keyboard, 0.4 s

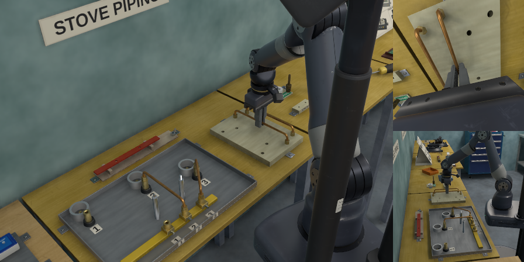R 168 796 1137, 0 100 1, -72 0 -69, 7. Base. Camera 842, -3 59 81, 100 5 0

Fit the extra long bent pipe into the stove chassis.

> d1 r5 x6
